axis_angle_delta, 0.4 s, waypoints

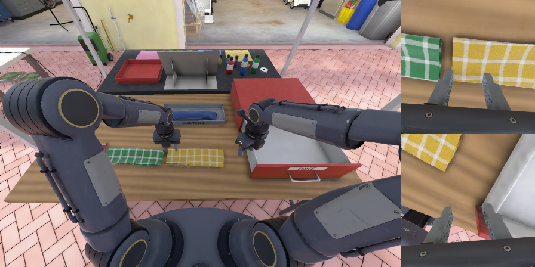R 370 -187 168, 1 0 -100, 51 -86 0, 46. L 434 143 87, 0 0 -100, 0 -100 0, 42. Base. Head 0 52. Camera 48 0 693, 62 0 -78, 0 -100 0

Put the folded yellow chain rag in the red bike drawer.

right position: 3.1 5.8 -1.5; rotation: 0.05 0.03 -1.00 15.3
left position: 0.1 -0.1 -0.2; rotation: 0.02 0.10 -1.00 0.6
base: 0.0 0.0 0.0
